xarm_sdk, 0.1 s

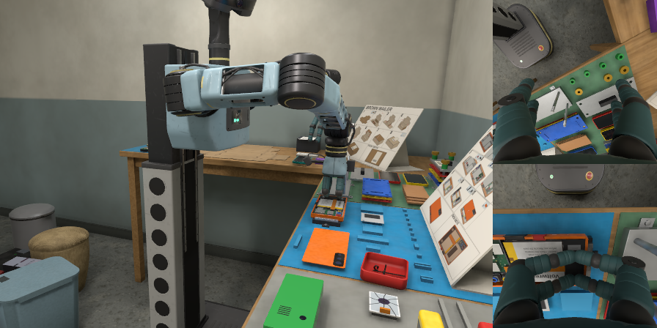R 400 23 15, 0 0 -100, 0 100 0, 0, tips 19 -5 108, 19 6 108, -19 6 108, -19 -6 108. L 330 370 154, 0 0 -100, 50 87 0, 112, tips 19 66 131, 19 -66 131, -19 -66 131, -19 66 131. Base. Camera 467 -937 321, -32 92 -21, 94 33 1
right.set_servo_cartesian([400.1, 23.2, 14.7, 179.8, 0.2, 179.7])
right.set_gripper_position(0)
right.move_thumb(18.6, -5.2, 108.0)
right.move_index(18.6, 6.3, 108.0)
right.move_middle(-18.6, 5.6, 108.0)
right.move_ring(-18.6, -6.3, 107.9)
left.set_servo_cartesian([329.8, 369.7, 154.2, -179.8, 0.1, 150.1])
left.set_gripper_position(850)
left.move_thumb(18.6, 66.1, 131.1)
left.move_index(18.6, -66.0, 131.1)
left.move_middle(-18.6, -66.0, 131.1)
left.move_ring(-18.6, 66.1, 131.1)
base.move(0.0, 0.0, 0.0)

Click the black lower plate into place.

right.set_servo_cartesian([399.3, 22.5, 1.4, 179.9, 0.0, 179.8])
right.move_thumb(18.6, -2.5, 107.4)
right.move_index(18.6, 2.5, 106.6)
right.move_middle(-18.6, 2.0, 106.8)
right.move_ring(-18.6, -2.8, 106.6)
left.set_servo_cartesian([330.9, 369.9, 153.9, -179.9, 0.0, 150.1])
left.move_index(18.6, -66.1, 131.1)
left.move_middle(-18.6, -66.1, 131.0)
left.move_ring(-18.6, 66.1, 131.0)
